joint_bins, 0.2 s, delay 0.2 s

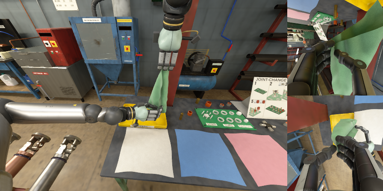R joints 153 5 -123 79 -73 50 -23, 562 -41 410, 29 1 -96, -96 -2 -29, 0, tips 0 -5 142, 23 10 147, 0 11 146, -23 10 147. L joints 91 54 -105 133 -2 -22 -5, 511 -30 190, 51 -81 -27, 85 53 0, 0, tips 0 6 143, 23 -10 147, 0 -10 144, -23 -10 147. Torso joints 653. Base. Head 6 37. Camera 141 10 561, 79 8 -61, 10 -100 0

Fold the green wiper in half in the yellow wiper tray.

128 128 127 128 127 130 127 0 128 128 128 128 128 128 128 128 128 128 128 128 139 132 129 129 109 135 139 0 128 128 128 128 128 128 128 128 128 128 128 128 128 128 128 128 128 128
